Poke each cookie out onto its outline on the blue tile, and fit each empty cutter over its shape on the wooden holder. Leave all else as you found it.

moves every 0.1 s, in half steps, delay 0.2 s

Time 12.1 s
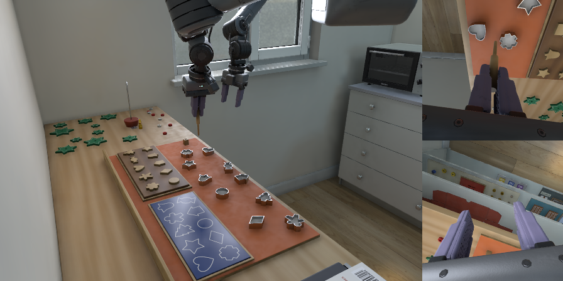C522 R513592572484598507582518445056e556480620 L482582509490596525405499467011e487497420

L547500406495530497500e507476419
L541500415497528497500e513482428
L534500431498522498500e515490437
L523500454498514500500e514500458
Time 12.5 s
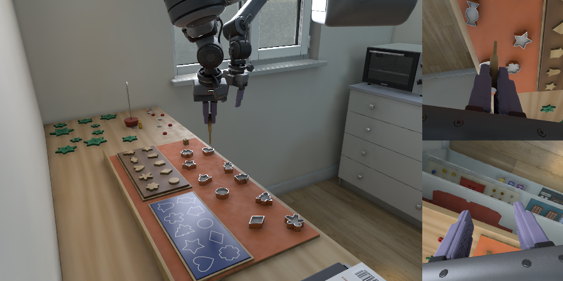C522 R513592572484598507582518445056e557481620 L493581485498597524400500493011e487493401

L513502475498508498500e509508477
L504500489e506510490
L500500498500502500500e502504500
hold
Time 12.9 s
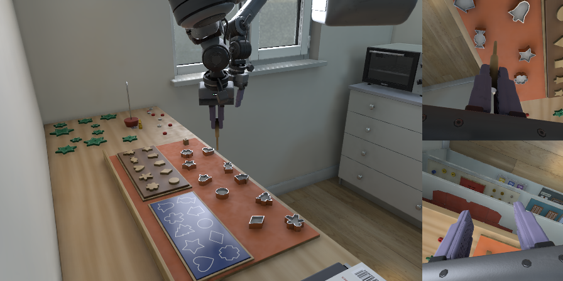C522 R513592572484598507582518445056e556481620 L498581476501597522400500502011e490493391

hold
hold
B500502504
B499505514
B497509527
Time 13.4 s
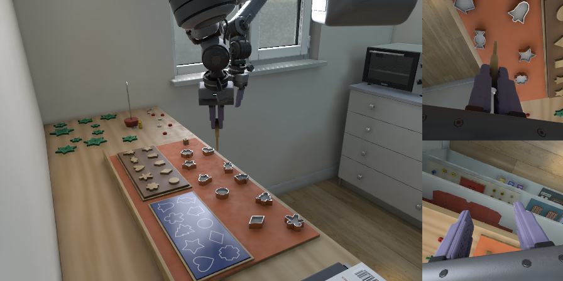C522 R513592572484598507582518445056e556481620 L497581476501597522400500503011e491493390

B496513539
L502500498 B495516550
B494519559
B494521566
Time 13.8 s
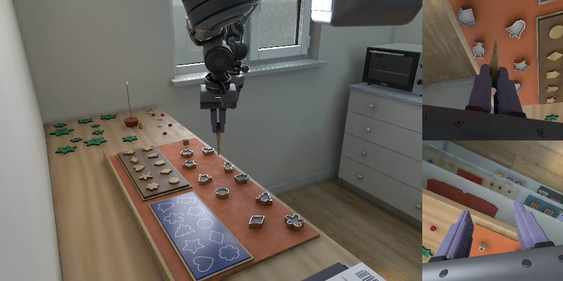C522 R506592562483598506586517452056e546481613 L498581466499597522400500495011e498493379

B493523570
B492523573
B492523573
B493523571
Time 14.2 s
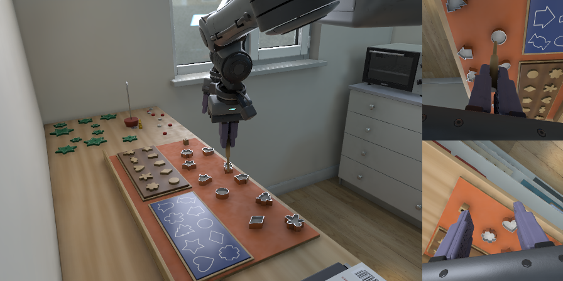C522 R493592535482598502594518470056e522481593 L504580439494597522403500476011e521493354

B494522567
B494520561
B495517553
B496513543
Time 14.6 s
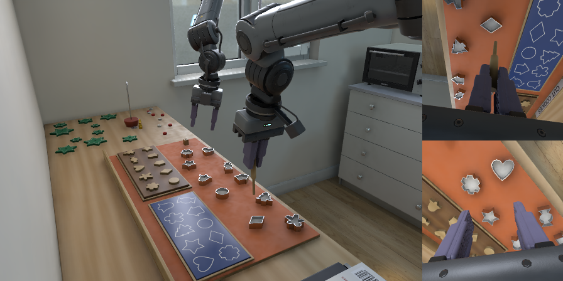C522 R485592502482598499598517491056e500481565 L517581411490597520411500455011e552493332

B497510531
B498506519
hold
hold
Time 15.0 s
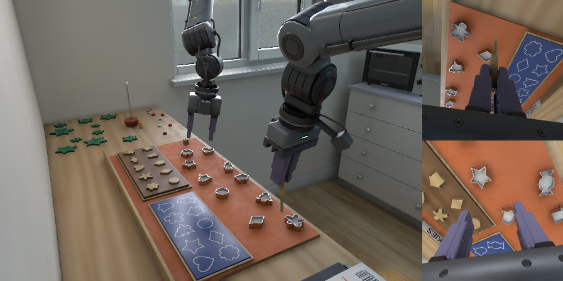C522 R484592481483598496598517505056e490481546 L528581395487597519418500443011e574493322

hold
hold
R500506498500502500494
R501534494502512498500
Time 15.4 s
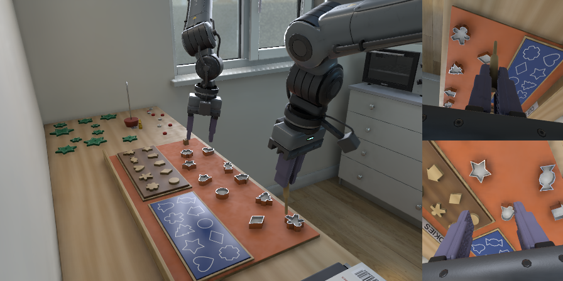C522 R484592480483598496598518506056e490481544 L529581395487597518418500442011e576493322

R505564485501528494500
R507576466499558486500
R510574451498582482500
R509554449496580482500e484544434
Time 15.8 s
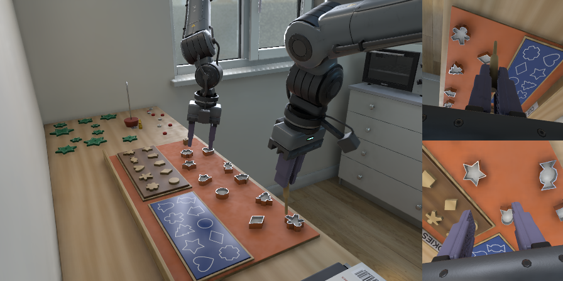C522 R484599478485599498599515495050e487485539 L529581394487597518419500442011e576493322

R510532461495568485500e493528459
R505516476496544491500
R503510487499522496500
R501506496
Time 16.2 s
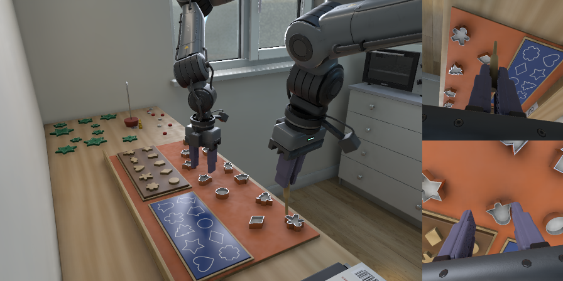C522 R486612468498600501581502441050e483494525 L529581394487597518419500442011e576493322

hold
hold
hold
hold
